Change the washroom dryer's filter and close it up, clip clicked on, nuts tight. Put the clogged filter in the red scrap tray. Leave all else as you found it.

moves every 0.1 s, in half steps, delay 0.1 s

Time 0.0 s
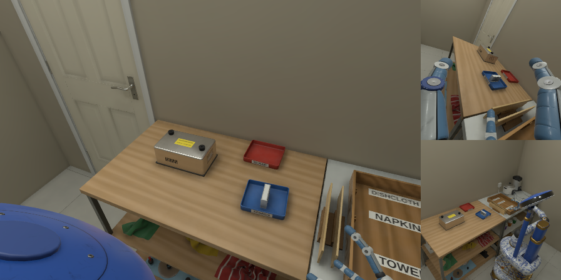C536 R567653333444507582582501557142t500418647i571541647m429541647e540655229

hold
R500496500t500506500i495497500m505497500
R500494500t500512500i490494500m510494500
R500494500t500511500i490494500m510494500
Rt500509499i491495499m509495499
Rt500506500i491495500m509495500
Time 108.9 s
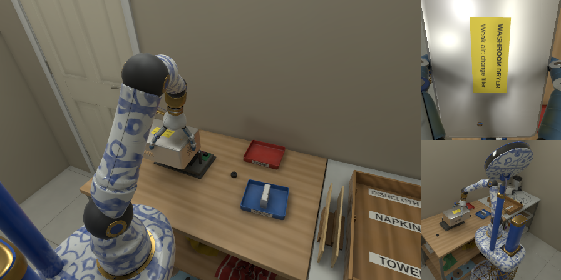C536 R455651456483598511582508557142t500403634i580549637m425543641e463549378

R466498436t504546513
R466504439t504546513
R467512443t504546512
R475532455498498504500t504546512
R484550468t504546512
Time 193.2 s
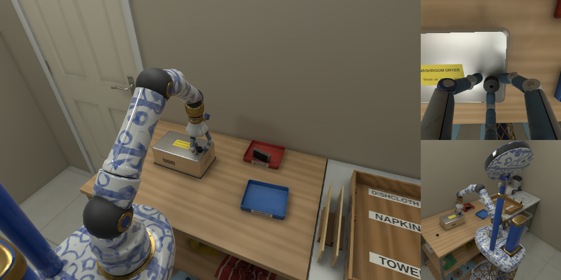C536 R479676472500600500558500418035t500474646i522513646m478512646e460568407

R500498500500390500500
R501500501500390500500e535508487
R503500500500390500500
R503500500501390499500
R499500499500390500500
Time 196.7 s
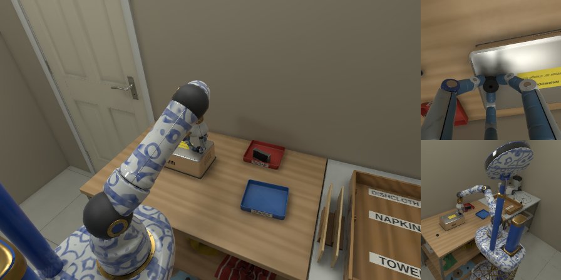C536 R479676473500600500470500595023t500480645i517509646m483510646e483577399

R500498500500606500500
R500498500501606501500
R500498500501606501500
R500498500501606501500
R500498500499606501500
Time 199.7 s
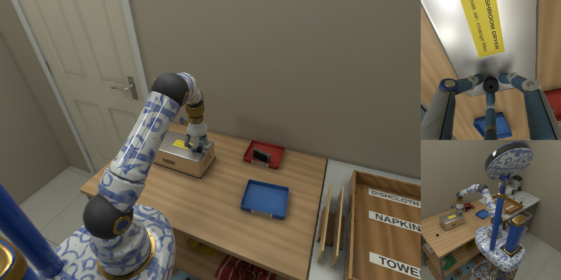C536 R479676473500600500591500542033t500476646i521512646m479512646e471571403

R500498500499390499500
R500500500500390500500i501501500e532516490
R500500500500390500500t500499500
R501500499500390500500
R500500500500390500500
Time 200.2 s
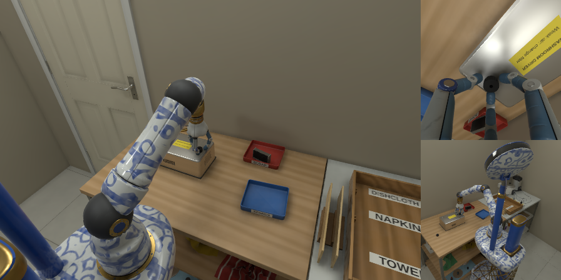C536 R479676472500600500513500599035t500474646i522513646m478513647e479574400

R500500500500388500500e532522490
R500500500500390500500
R500500500499390499500
R500500500501390499500
R500500500501390499500e526524490
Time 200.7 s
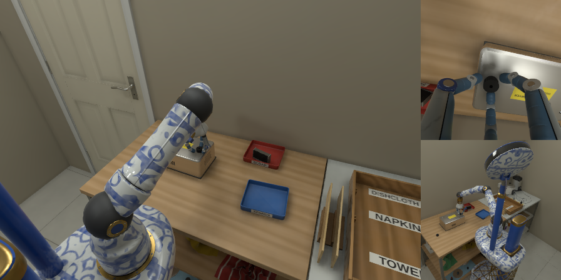C536 R479676473500600500423500564036t500474646i522513646m478513647e485579399

R501500499500390500500t500504500i496497500m505498500
R500500500499390499500
R500500500499414499500t500504500m505497500
R500500500500456500500t500504500i496498500
Rt500502499i496498498m505497498
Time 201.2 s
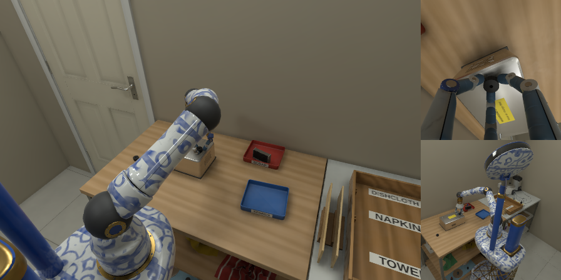C536 R479676473500600500402500481028t500478646i519511647m481510647e491585397

Rt500505498i492495496m509495495
Rt500505497i491494495m511495494
R501500499500524500500m510495495
R501498499500564500500i491496496m510496496e493488501
R500498500500596500500t500505498
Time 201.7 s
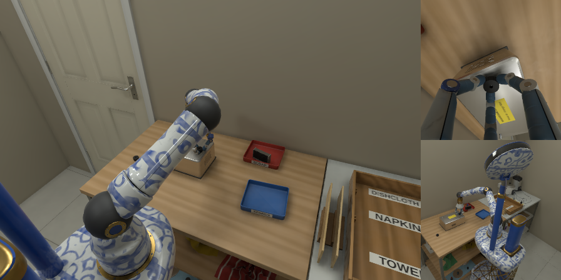C536 R479676473500600500400500491024t500480645i518509646m482510646e491585397

R500498500500608500500t500506498i489496496m511494495
R500498500500608500500t500507497i487495494m512492494
R500498500500606500500e480482505
R500498500500606500500m512491494
R500498500501608501500t500508497
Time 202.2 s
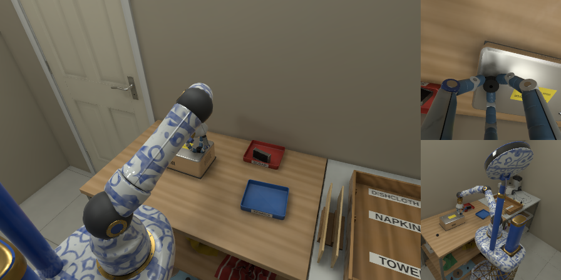C536 R479676473500600500436500576024t500480645i518509646m483510646e486580398

R500498500501608501500
R500498500501606501500i487496494m511492494
R500498500500606500500e477486508
R499498499499606501500
R500498500500606503500
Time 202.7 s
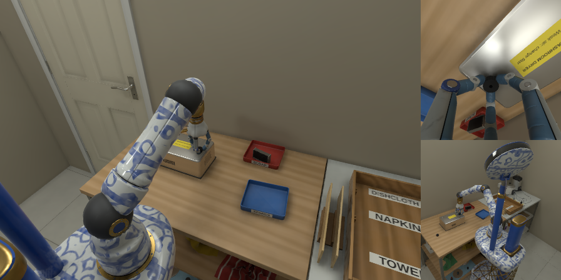C536 R479676472500600500527500596024t500480645i518509646m483509646e479575400

R500498500500608500500
R500498500500608500500
R499498501500608500500e474486507
R500498500500606500500
R500498500500606500500
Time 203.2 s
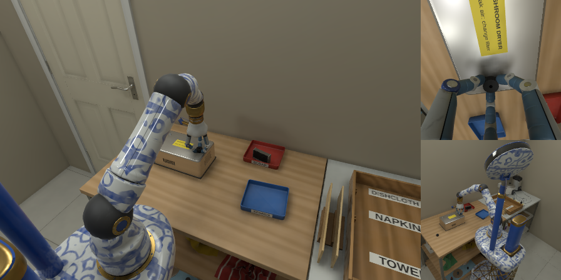C536 R479676472500600500595500531024t500480645i518510646m483509646e472571403

R499498501500606500500
R499500501500608500500
R500500500500608500500e474492507
R499498499500606500500
R499498499500592500500t500504498i494498497m506495497
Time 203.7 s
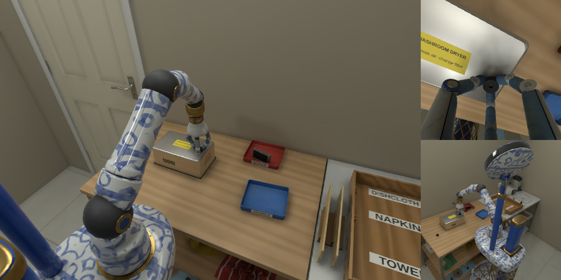C536 R479676472500600500579500439024t500480645i518510646m483509646e464569406

R499498501500566500500t500499500i499500500m500499500
R500498500501538499500i501500500m499500500
R500500500t500498500i501501500m498500500
Rt500498500i501501500m498501500
Rt500497500i502501500
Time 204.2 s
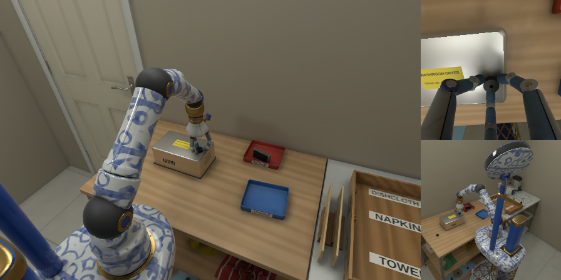C536 R479676473500600500547500412028t500479646i520511646m481510647e460568407

Rt500499500
R499500499500476500500t500499500i501501500m498501500
R499500499500434500500t500498501i501501500m498502500
R501500499500402500500e533506489
R501500499500390500500
R501498499500390500500i501501500
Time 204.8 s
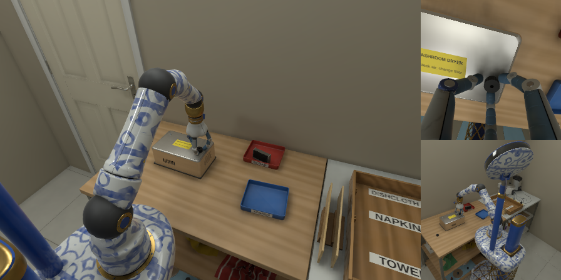C536 R479676472500600500578500438034t500475646i521512646m478512647e463568406

R500498500499390499500
R501500501500388500500e532512490
R500500500500390500500t500499500
R501500499500390500500
R499498501500390500500e532514487
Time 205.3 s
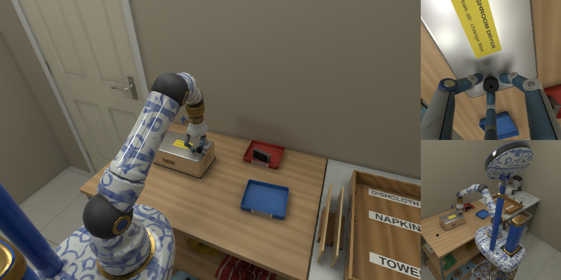C536 R479676472500600500594500533035t500475647i522513646m478513647e471571403

R500500500500390500500
R503500500501390499500
R500500500500390500500
R500500500499390499500e532520490
R500500500500390500500
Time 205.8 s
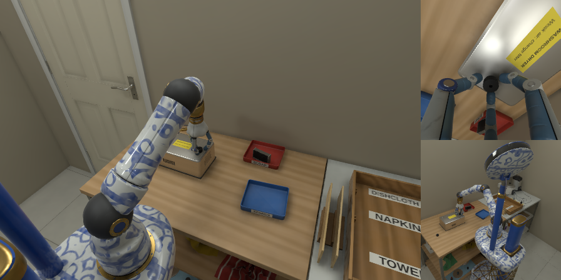C536 R479676472500600500522500597036t500474647i522513646m478513647e479574401

R501500499500390500500
R500500500500390500500
R500500500499390499500
R500500500500390500500e526524493
R500500500501390499500
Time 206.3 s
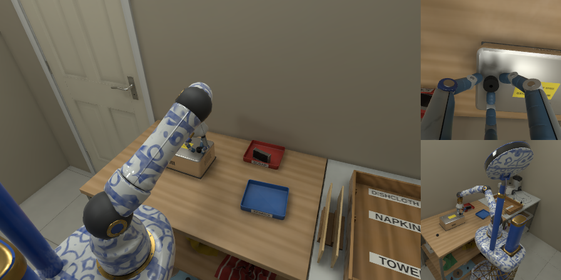C536 R479676472500600500430500571036t500474647i522513646m478513647e485580399

R500500500501390499500t500505500i497498500m505497500
R500500500499390499500e521526494
R500500500499414499500t500505500i497498500
R501500499500456500500t500504500i496498500m503498500
Rt500502499i498499499m504498498
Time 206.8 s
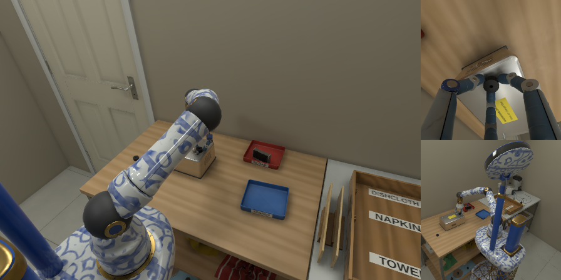C536 R479676473500600500401500485028t500479647i520511646m481511647e491586397

Rt500505498i494497497m509496496
Rt500507497i491495496m513494494
R500500500500524500500t500509496i490494495m514493493
R499498499500564500500t500509496i489494495m515493493
R499498499500594500500t500507497i491496496m512494494
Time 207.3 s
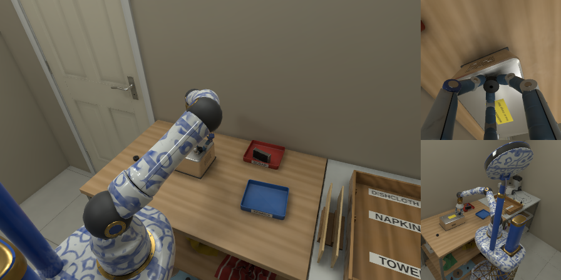C536 R479676473500600500401500486024t500481646i518510645m482510647e491585397

R499498499500606500500t500506497i492497496m511495495e483480505
R499498499500608500500t500507497i490496496m512494495
R500498500501608501500t500508496i489495495m513493493
R500498500501606501500t500509496i488495495m514492493
R500498500501606501500
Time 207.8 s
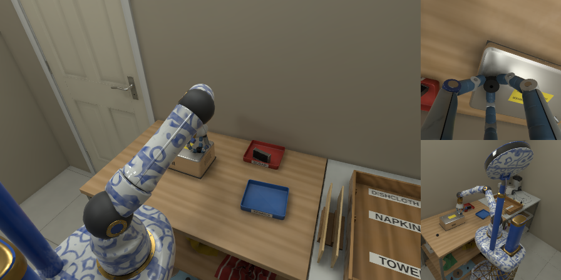C536 R479676472500600500429500570024t500481646i518509645m483510646e486580398

R499498501499606501500e477484508
R499498501499606501500
R499498501500606500500
R499498501500608500500
R499498501501608501500e476486506
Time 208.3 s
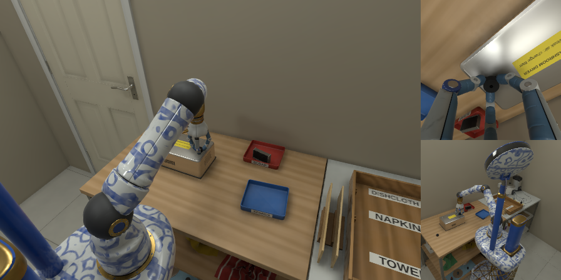C536 R479676472500600500518500598024t500481646i518509646m483509646e479575401

R499498501501606501500
R500498500500606500500
R499498501500606500500
R499498501500606500500i488496495m513494494e476488509
R500498500500608500500
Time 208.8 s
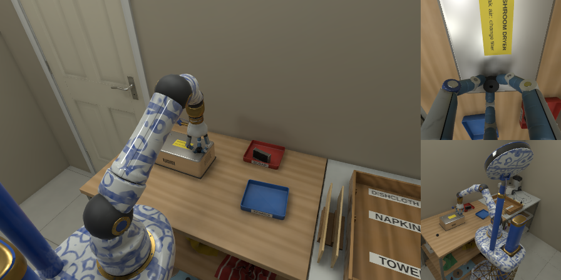C536 R479676472500600500591500540024t500481646i518509646m482509646e472571403

R500498500500608500500
R500498500500606500500
R500500500500606500500
R500498500500608500500e476494509
R500498500500592500500t500504498i494498497m507497497
